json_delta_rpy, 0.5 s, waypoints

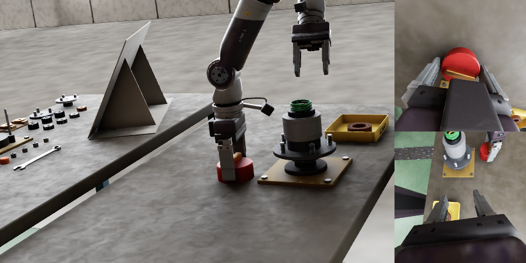R 387 -77 190, -4 64 -77, 100 5 0, 60. L 536 184 26, 0 0 -100, 1 -100 0, 94. Base. Camera 115 1550 520, 33 -90 -27, -94 -31 -12

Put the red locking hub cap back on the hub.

{"right": {"position": {"x": -0.3, "y": 0.3, "z": 0.1}, "rotation": {"roll": 0.1, "pitch": 0.1, "yaw": -0.3}}, "left": {"rotation": {"roll": 0.0, "pitch": -0.4, "yaw": -0.2}, "grip": 0.77}, "base": {"forward": 0.2, "left": 0.3, "turn_left": 0.0}}
